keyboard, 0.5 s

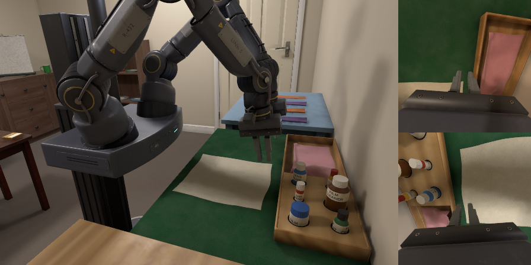R 175 336 640, 16 98 -6, -92 17 36, 15. L 241 336 803, 15 99 -6, 92 -17 -36, 15. Base. Camera 418, -1 37 93, 100 4 0

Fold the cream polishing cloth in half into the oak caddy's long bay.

R> a92 f1 s38 i2 e1 j6 L> a93 f1 s38 i2 j5
